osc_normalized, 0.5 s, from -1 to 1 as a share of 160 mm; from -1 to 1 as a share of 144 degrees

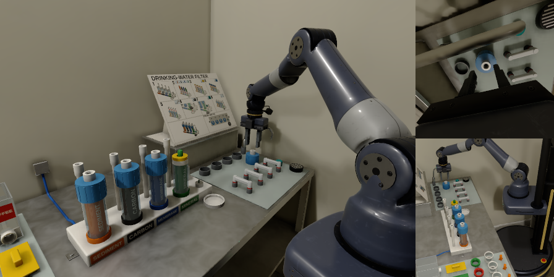R 631 -159 91, 0 0 -100, -95 -30 0, 42. Base. Camera -82 498 418, 82 -49 -31, -51 -86 1

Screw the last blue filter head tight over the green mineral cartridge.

[-0.001, -0.002, -0.169, 0.000, 0.000, 0.000, 0.24, 0.000, 0.000, 0.000]
